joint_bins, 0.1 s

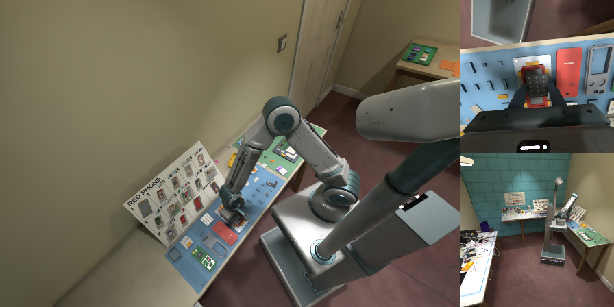R joints -39 37 33 123 -40 30 79, 228 378 52, 0 0 -100, -39 92 0, 44. Torso joints 530. Base. Camera -122 480 985, 58 -21 -79, -43 -90 -8

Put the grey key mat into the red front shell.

126 129 126 130 126 125 130 97 128 128 128 128
